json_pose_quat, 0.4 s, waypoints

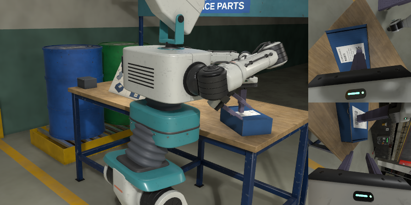R 444 -65 138, 76 -30 -57, 46 -37 81, 50. L 556 40 101, 1 0 -100, -93 37 -1, 0. Base. Camera -669 -921 542, 56 78 -26, 81 -58 1
{"right": {"position": [0.444, -0.065, 0.138], "rotation": [0.357, 0.774, 0.434, 0.292], "gripper": 0.050}, "left": {"position": [0.556, 0.040, 0.101], "rotation": [0.002, -0.561, 0.828, -0.003], "gripper": 0.000}, "base": [0.000, 0.000, 0.000]}

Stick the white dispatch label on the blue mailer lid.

{"right": {"position": [0.444, -0.066, 0.137], "rotation": [0.359, 0.775, 0.431, 0.290]}, "left": {"position": [0.553, 0.041, 0.087], "rotation": [-0.001, -0.561, 0.828, -0.001]}}
